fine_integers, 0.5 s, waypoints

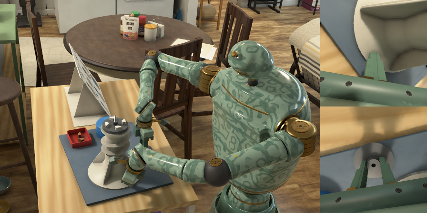R 369 -329 29, 0 -1 -100, 15 99 -1, 27. L 541 -155 37, 0 -44 -90, -74 -61 30, 0. Base. Camera 1144 952 1126, -48 -72 -51, -85 53 5
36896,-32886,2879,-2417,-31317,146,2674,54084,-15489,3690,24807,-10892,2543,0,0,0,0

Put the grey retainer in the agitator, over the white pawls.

38331,-32258,9058,-2419,-31324,147,1774,54082,-15491,3697,24822,-10870,2533,0,16,0,-1
